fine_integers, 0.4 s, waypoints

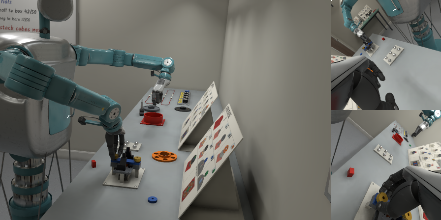R 397 -144 83, 0 0 -100, 16 99 0, 16, tips 14 32 124, 24 64 125, 5 63 125. L 469 397 145, 0 0 -100, 18 98 0, 20, tips 17 -22 106, 17 -72 107, 6 -43 74. Base. Camera 669 -1210 533, -9 97 -24, 99 11 7
39707,-14362,8257,2464,31303,55,1644,1443,3212,12389,2421,6376,12484,547,6335,12476,46924,39722,14548,-2791,-31257,18,1998,1670,-2240,10638,1669,-7156,10748,636,-4319,7405,0,0,0

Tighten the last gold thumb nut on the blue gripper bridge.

39712,-14370,8258,1535,31396,26,378,1450,3303,12390,2417,6387,12488,547,6341,12479,46923,39728,14593,-2791,-31259,17,2004,1666,-2193,10643,1646,-7185,10726,637,-4320,7417,-5,1,1
